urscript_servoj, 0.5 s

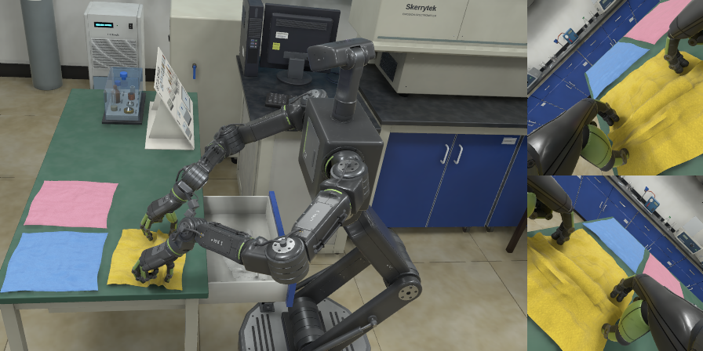R joints 60 9 -73 84 27 -78 62, 547 45 819, 0 0 -100, 99 13 0, 47, tips 15 16 125, 24 78 126, 6 78 125, -10 40 66, -21 39 59. L joints 75 52 -93 98 49 -51 54, 556 236 819, 0 0 -100, -99 12 0, 50, tips 15 -15 124, 23 -80 125, 7 -79 125, -10 -40 66, -22 -39 60. Torso joints 382. Base. Camera 494 1369 1918, -16 -82 -55, -99 13 9
servoj([1.0547, 0.1579, -1.2785, 1.4580, 0.4675, -1.3689, 1.0894]) # right
rq_move(129) # right
set_thumb([0.015, 0.016, 0.125]) # right
set_index([0.024, 0.078, 0.126]) # right
set_middle([0.006, 0.078, 0.125]) # right
set_ring([-0.010, 0.040, 0.066]) # right
set_little([-0.021, 0.039, 0.059]) # right
servoj([1.3090, 0.9104, -1.6158, 1.7060, 0.8468, -0.8918, 0.9464]) # left
rq_move(123) # left
set_thumb([0.015, -0.015, 0.124]) # left
set_index([0.023, -0.080, 0.125]) # left
set_middle([0.007, -0.079, 0.125]) # left
set_ring([-0.010, -0.040, 0.066]) # left
set_little([-0.022, -0.039, 0.060]) # left
set_torso([0.382])
set_base([0.000, 0.000, 0.0000])

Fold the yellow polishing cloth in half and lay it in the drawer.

servoj([1.0458, 0.1572, -1.2825, 1.4510, 0.4595, -1.3587, 1.0912]) # right
rq_move(128) # right
set_thumb([0.015, 0.015, 0.125]) # right
set_ring([-0.010, 0.039, 0.065]) # right
servoj([1.2972, 0.9054, -1.6172, 1.6957, 0.8367, -0.8814, 0.9496]) # left
rq_move(121) # left
set_thumb([0.015, -0.014, 0.125]) # left
set_index([0.023, -0.079, 0.125]) # left
set_middle([0.007, -0.078, 0.125]) # left
set_little([-0.021, -0.039, 0.060]) # left
set_base([0.000, 0.000, -0.0003])
